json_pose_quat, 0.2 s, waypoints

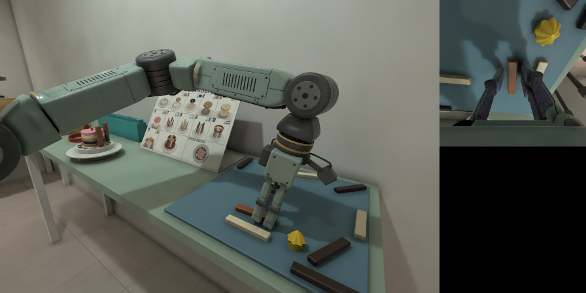R 460 -445 32, 4 21 -98, -99 16 0, 34. Base. Camera 82 -474 295, 89 33 -32, 35 -94 2
{"arm": {"position": [0.460, -0.445, 0.032], "rotation": [0.081, -0.645, 0.757, 0.068], "gripper": 0.034}, "base": [0.000, 0.000, 0.000]}

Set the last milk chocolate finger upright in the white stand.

{"arm": {"position": [0.461, -0.445, 0.029], "rotation": [0.081, -0.645, 0.757, 0.067]}}
